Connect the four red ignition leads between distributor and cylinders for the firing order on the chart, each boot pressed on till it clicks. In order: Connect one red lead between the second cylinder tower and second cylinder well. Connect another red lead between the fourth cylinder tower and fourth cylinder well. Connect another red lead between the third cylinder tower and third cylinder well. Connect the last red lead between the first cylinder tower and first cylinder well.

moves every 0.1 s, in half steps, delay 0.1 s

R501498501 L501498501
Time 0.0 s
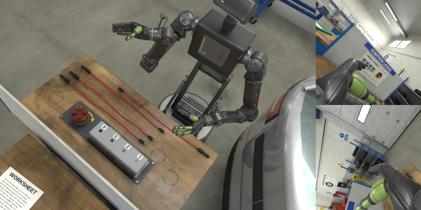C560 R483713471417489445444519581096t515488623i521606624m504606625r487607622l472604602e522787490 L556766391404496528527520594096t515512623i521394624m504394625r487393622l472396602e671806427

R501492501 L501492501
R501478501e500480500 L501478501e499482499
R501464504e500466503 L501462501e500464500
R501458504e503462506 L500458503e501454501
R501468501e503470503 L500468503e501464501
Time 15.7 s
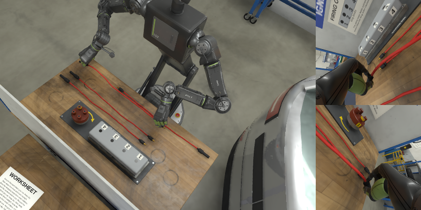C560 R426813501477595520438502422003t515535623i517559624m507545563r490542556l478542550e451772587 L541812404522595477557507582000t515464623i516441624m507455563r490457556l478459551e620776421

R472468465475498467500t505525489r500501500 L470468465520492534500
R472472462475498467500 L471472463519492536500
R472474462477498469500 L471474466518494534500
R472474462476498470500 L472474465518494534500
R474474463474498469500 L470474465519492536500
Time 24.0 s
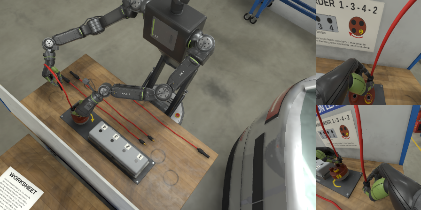C560 R395810461558571460444500417003t517534623i517559624m507545563r490543556l478542550e441777546 L423806418435572523533500594004t516466624i516439625m507455563r490457556l478459551e539766427

hold
L503504503
L503508503e494492500
L503516503e494492500
L504520501e495496503
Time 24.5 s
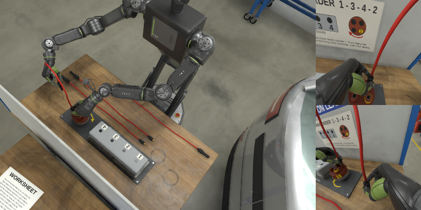C560 R395810461558571460444500417003t517534623i517559624m507545563r490543556l478542550e441777546 L423807418435572523533500594004t516466624i516439625m507455563r490457556l478459551e539765427

L504522504e493498505
L504528504t502471487i505527487e492498506
L504530504e493500507
L503532503e492502509
L503528503
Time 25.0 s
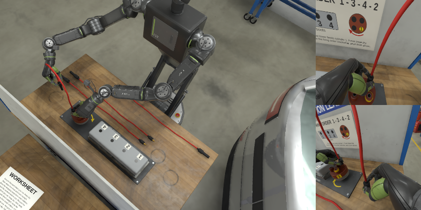C560 R395809461558571460444500417003t517534623i517559624m507545563r490543556l478542550e441777545 L423809419434572523533501594004t518466623i516439624m507455563r490457556l478459551e538764427

hold
hold
hold
L502524504
L502520504e493498505
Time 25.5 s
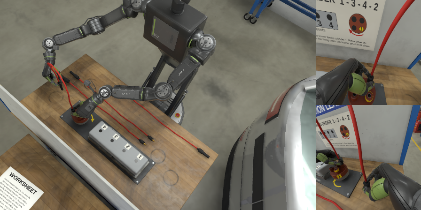C560 R396809461558571460444500417003t517534623i517559624m507545563r490543556l478542550e441777545 L423809419434571523533501594004t518466623i516439624m507455563r490457556l478459551e538764427

L503510503e494492500
L501498501
L501492501
L501488501
L503488500
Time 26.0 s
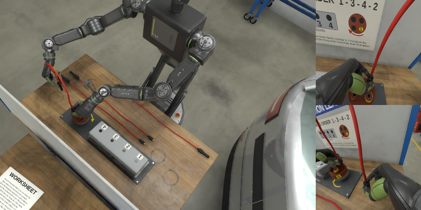C560 R395810461558571460444500417003t517534623i517559624m507545563r490543556l478542550e441777545 L423809419435573523533500595004t516466624i516439624m507455563r490457556l478459551e538762425

hold
hold
Lt502484495i502515495
Lt501500500i500501500
Lt501502500i500498500
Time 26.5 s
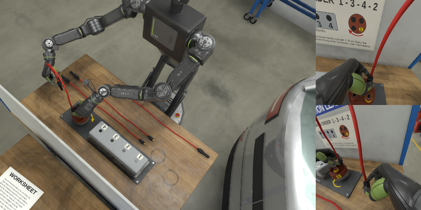C560 R395810461558571460444500417003t517534623i517559624m507545563r490543556l478542550e441777546 L423808419435573523533499595006t515467624i515438625m507455563r490457556l478459551e538762425

R504496501 Lt501504500i500496500
L504496501t501507500i500493500m500500502r500501502l500501501
Lt500507500i500493500m500503504r500503503l501503503
Li500497500m499502507r500501505l501502505
Lt500502500m499501507r500501503
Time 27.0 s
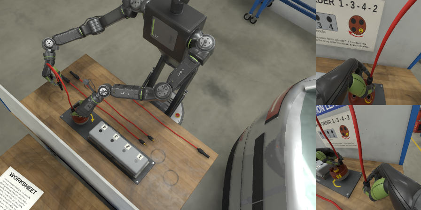C560 R395810461558571460444500417003t517534623i517559624m507545563r490543556l478542550e441777546 L422807418435572523533500594017t515476624i515430625m507458567r490459559l479461554e538761425

R509490502 L508494500m500499506r500500502l500500502
R517480505 L520484496i500500501r500501505l500500502
R533462508500502500500 L539468495
R552440511500504500500t502526488 L565452499t500499500m500499502
R569428513500504500500 L583446512r500500502l501500502e565488445
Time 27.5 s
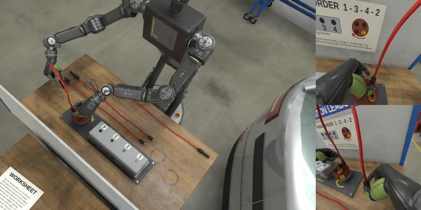C560 R401803463558571459442500418003t517535623i517559624m507545563r490543556l478542550e443778554 L430802418435573523533500595018t515476624i515430626m507457573r490460565l478461557e546761418

R579422511499504501500 L587454532500502500500r500500501e565490454
R586432496499504499500 L585468546500504500500e559498467
R589448475499504499500 L582478552500504500500l500500501e557504476
R592468454499504499500 L584486538500504500500e561506477
R591484440 L587490513503504500500e571500475
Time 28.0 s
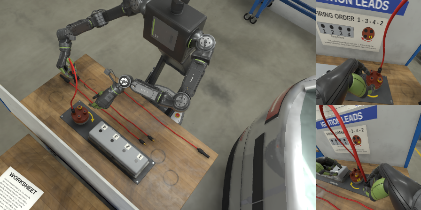C560 R423788459555571457439500421003t516535623i516560624m507545563r490543556l478542550e445779563 L453793428435572524534500594017t515475624i515431626m507456574r490460566l479461559e563760409

R590492433499502499500 L588494485503504500500e582494474
R585494431499504499500 L584496460500504500500e591486474
R587496433499504499500 L580498446500506500500e595480478
R587498433500504500500 L579498442e595476483
R585496434500504500500 L577498440500504500500e596474489
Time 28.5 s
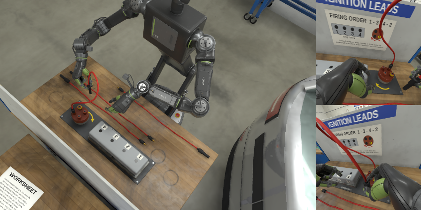C560 R446788440554571455436500423003t516535623i516560624m507545563r490543556l478542550e450786550 L474792417436572526538500593017t515475624i515431626m507456574r490460566l479461559e587757403

R585496434500504500500 L579500439500504500500e593472495
R585498434500504500500 L577498440499504501500e591468500
R584498433499504499500 L577498440
R583496434500506500500 L577498440500504500500
R584498436500506500500 L576500439
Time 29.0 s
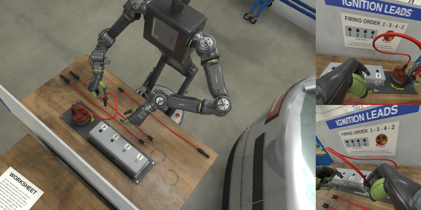C560 R468788422552571452433500426003t516535623i516560624m507545563r490543556l478542550e459792530 L495793401436572528541500591017t515475624i515431626m507456574r490460566l479461559e611749403

R584496436 L575498441501504501500
R585498434499504499500t504525489e524490431 L576498442
R585496434e500470433 L576498442500504500500
R581496436500504500500e499462432 L575498443
R575496441500504500500e520472432 L569498446500504500500
